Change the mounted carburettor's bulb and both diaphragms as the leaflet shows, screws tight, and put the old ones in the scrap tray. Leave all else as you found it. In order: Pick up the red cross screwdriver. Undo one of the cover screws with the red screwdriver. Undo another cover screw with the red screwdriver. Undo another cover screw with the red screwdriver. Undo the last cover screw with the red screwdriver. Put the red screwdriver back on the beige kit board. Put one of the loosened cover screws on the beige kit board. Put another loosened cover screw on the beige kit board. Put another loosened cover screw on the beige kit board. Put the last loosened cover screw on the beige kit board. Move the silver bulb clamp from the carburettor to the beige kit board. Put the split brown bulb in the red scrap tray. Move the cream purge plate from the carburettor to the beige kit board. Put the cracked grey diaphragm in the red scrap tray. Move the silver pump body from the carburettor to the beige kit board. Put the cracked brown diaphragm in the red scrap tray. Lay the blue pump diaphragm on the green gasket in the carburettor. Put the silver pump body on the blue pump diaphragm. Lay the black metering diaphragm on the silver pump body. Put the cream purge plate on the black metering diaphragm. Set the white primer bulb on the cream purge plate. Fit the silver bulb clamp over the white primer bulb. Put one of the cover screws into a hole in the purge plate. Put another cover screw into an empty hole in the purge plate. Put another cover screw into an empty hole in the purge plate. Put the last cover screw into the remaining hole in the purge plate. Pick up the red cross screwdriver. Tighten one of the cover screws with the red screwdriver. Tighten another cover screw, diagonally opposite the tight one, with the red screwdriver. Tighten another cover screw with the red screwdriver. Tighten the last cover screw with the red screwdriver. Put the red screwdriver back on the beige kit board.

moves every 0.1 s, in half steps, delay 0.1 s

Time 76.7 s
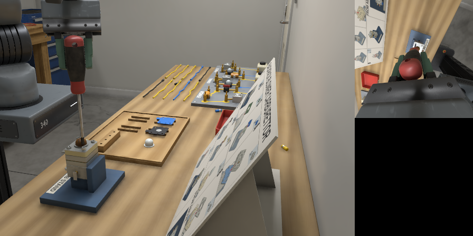C521 R455535396502596471400500495032e394463466

R508500497500622500500
R508500497499622498500
R507500495499622498500
R505500494500622500500
R504502492500604500500
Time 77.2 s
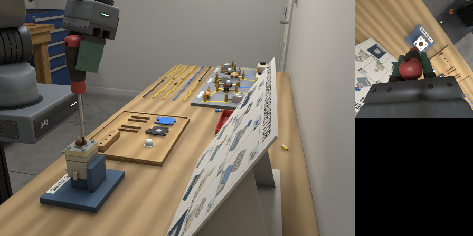C521 R457535395475596485450500587032e406469457

R502504496498568501500
R499506498498534501500
R500512500
R500514500500486500500
R500508503500458500500
